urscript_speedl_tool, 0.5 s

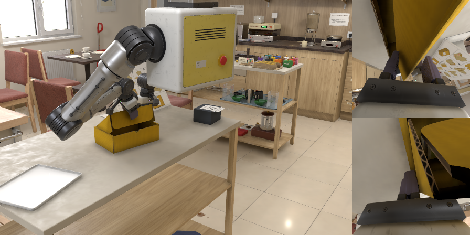R -146 572 1728, -4 100 -4, -76 -6 -65, 0. L -206 510 1596, 10 86 51, -61 -35 71, 50. Base. Camera 665, 0 32 95, 100 0 0

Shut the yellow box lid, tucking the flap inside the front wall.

speedl(in_tool([0.002, -0.073, -0.079, 0.00, -0.02, 0.02]), a=5) # right
rq_move(190) # right
speedl(in_tool([0.017, -0.053, 0.038, -0.20, 0.00, 0.08]), a=5) # left
rq_move(33) # left
set_base([0.000, 0.000, 0.000])
